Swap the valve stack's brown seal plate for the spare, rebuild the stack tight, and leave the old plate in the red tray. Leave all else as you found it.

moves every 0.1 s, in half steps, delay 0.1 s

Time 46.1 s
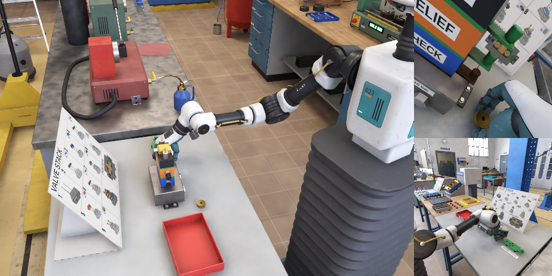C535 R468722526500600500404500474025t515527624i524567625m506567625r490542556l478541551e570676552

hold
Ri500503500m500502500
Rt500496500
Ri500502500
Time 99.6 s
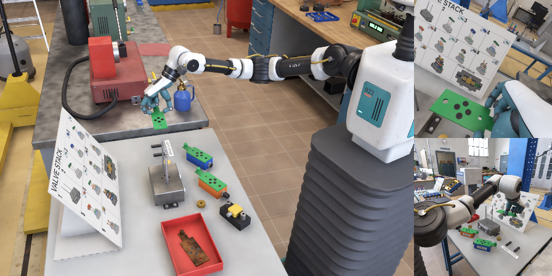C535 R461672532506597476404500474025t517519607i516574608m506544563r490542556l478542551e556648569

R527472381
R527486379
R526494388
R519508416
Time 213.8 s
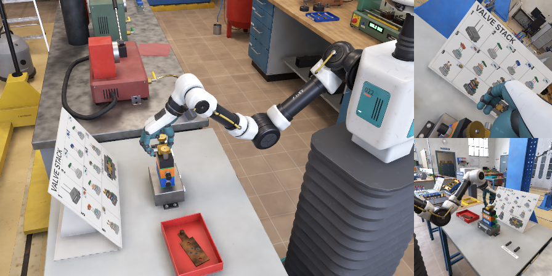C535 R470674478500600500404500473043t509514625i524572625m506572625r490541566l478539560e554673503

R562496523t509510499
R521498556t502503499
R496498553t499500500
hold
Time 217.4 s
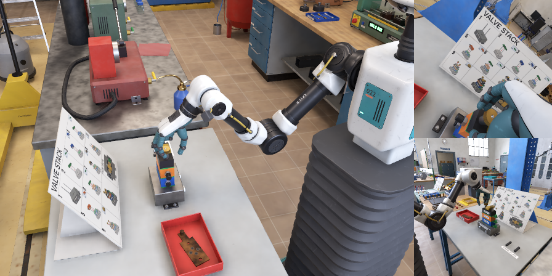C535 R476674483500600500404499473040t516522624i524572625m508582627r490541566l478539560e557677512

R454498547m498488498
R437496498
R459494432i499497500m500499500
R495496397
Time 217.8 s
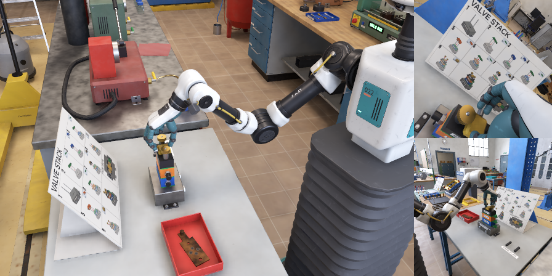C535 R467674487501600500403501474035t515521624i524572625m506571625r490541566l478539560e552672512

R517496414
Rt515505501m500501500
R504492477t519516501i500501500
Rt507508500
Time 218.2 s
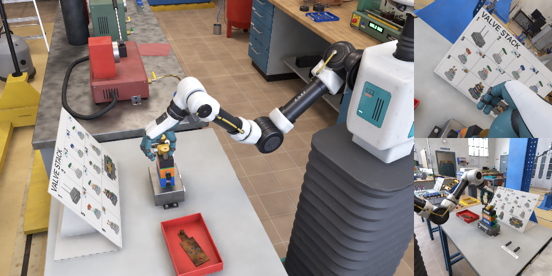C535 R469674476500600500404500473037t516520624i523572625m506572625r490541566l478539560e554672501

Rt500502500
R512494508t497486500i500513500m500513500
R529490515t497474500i500524500m500525500
R537470518t499467499i500529500m500532500
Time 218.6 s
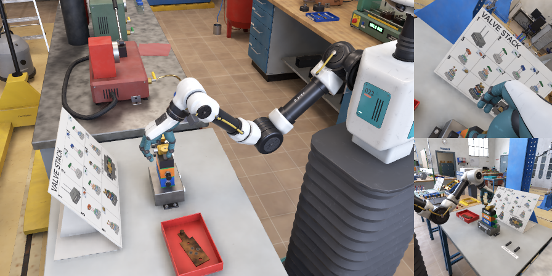C535 R470674477500600500403500474057t516512625i524584626m506584626r490541566l478539560e554673502

R532442518497498499500
R526422522493494498500i500511498
R526424535487488494500t500497499
R532434546483484494500
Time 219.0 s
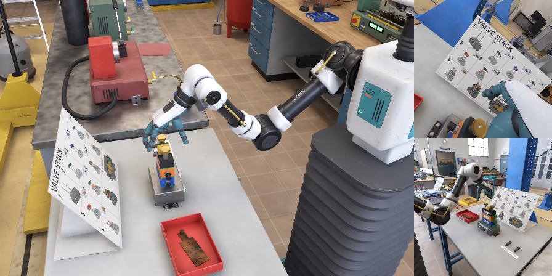C535 R475663481501600496404500471096t516488623i523603625m506606625r490541566l478539560e551670509

R537438552480484493500
R539438552480484493500
R539438552481482490500
R536442544482484492500
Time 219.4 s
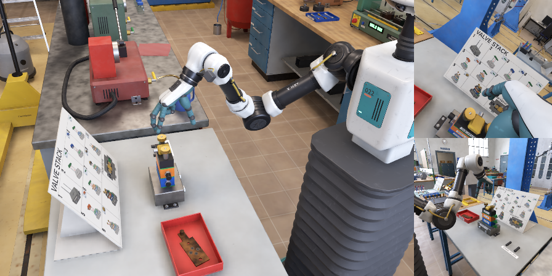C535 R482652491506599485408500461096t515488623i523604625m506606625r490541566l478539560e547664535

R532450539484486491500
R524464525487490494500
R513480512
hold
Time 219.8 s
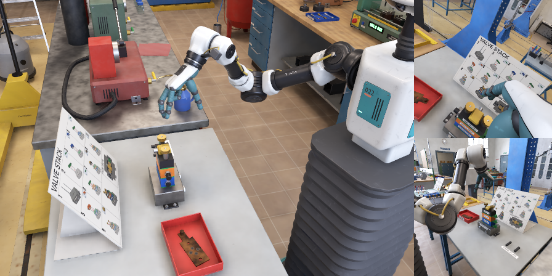C535 R486645497511597478411500454096t515488623i523604625m506606625r490541566l478539560e549653556

hold
hold
hold
R502496499
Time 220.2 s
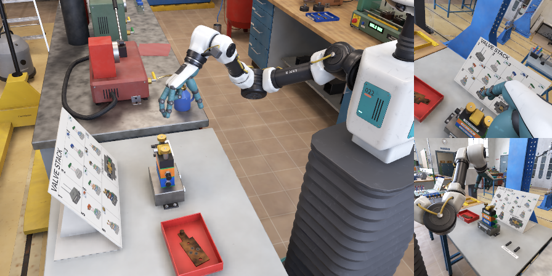C535 R486645496512597478411500454096t515488623i523604625m506606625r490541566l478539560e549652556

hold
hold
hold
hold
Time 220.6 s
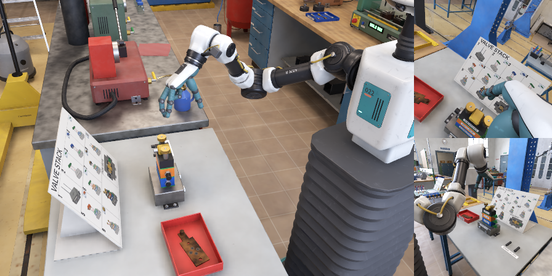C535 R486645497512597478411500454096t515488623i523604625m506606625r490541566l478539560e549652556

hold
hold
hold
hold
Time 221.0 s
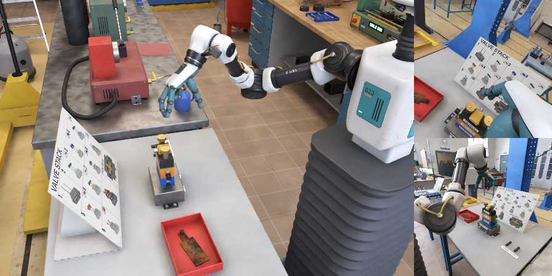C535 R486645497511597478411500454096t515488623i523604625m506606625r490541566l478539560e549652556

hold
hold
hold
hold
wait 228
done
